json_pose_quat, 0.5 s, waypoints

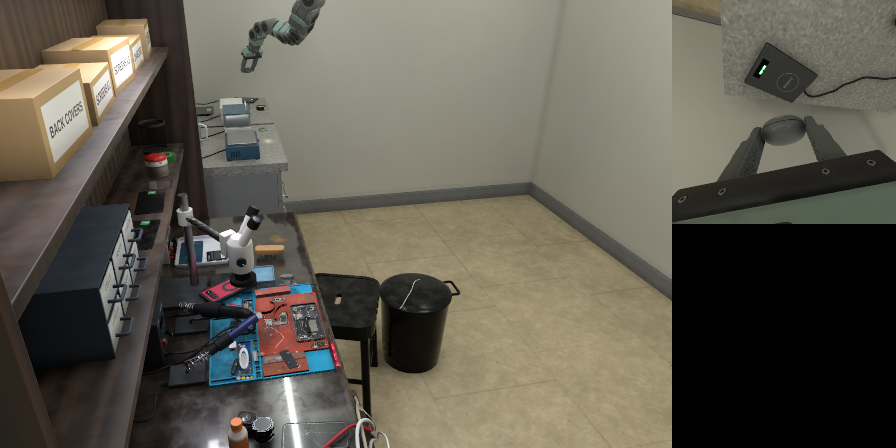R 651 -467 306, 43 -36 -83, 66 75 1, 57. Base. Camera -433 2549 856, 16 -88 -44, -98 -18 0
{"arm": {"position": [0.651, -0.467, 0.306], "rotation": [0.277, 0.339, 0.894, -0.099], "gripper": 0.057}, "base": [0.000, 0.000, 0.000]}

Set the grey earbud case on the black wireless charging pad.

{"arm": {"position": [0.704, -0.487, 0.330], "rotation": [0.276, 0.321, 0.900, -0.099], "gripper": 0.054}}
